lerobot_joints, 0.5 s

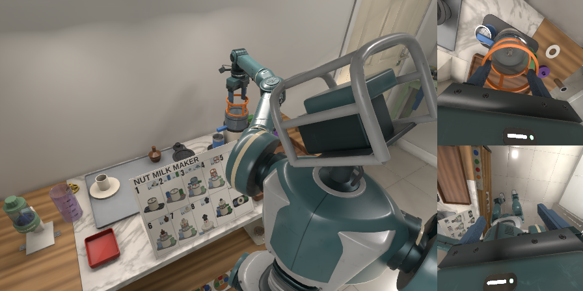R joints 160 24 -116 84 -30 106 -126, 333 -115 1419, 0 0 -100, 0 -100 0, 110. L joints 103 18 93 47 76 94 22, 478 603 1138, 1 -1 -100, 100 -5 1, 76. Torso joints 483. Base. Camera -415 -67 1734, 59 52 -62, 66 -75 0
{"right_j1.pos": 160.1, "right_j2.pos": 24.0, "right_j3.pos": -116.2, "right_j4.pos": 84.5, "right_j5.pos": -29.6, "right_j6.pos": 105.9, "right_j7.pos": -126.2, "right_grip.pos": 100, "left_j1.pos": 103.3, "left_j2.pos": 17.6, "left_j3.pos": 93.2, "left_j4.pos": 47.1, "left_j5.pos": 76.3, "left_j6.pos": 93.7, "left_j7.pos": 22.4, "left_grip.pos": 69, "t1.pos": 482.7, "forward.pos": 0.0, "left.pos": 0.0, "turn_left.pos": 0.0}

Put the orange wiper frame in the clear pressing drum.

{"right_j1.pos": 160.1, "right_j2.pos": 24.0, "right_j3.pos": -116.2, "right_j4.pos": 84.5, "right_j5.pos": -29.6, "right_j6.pos": 105.9, "right_j7.pos": -126.2, "right_grip.pos": 100, "left_j1.pos": 102.2, "left_j2.pos": 17.3, "left_j3.pos": 93.8, "left_j4.pos": 48.3, "left_j5.pos": 76.8, "left_j6.pos": 92.6, "left_j7.pos": 21.7, "left_grip.pos": 72, "t1.pos": 482.7, "forward.pos": 0.1, "left.pos": -0.1, "turn_left.pos": 0.0}
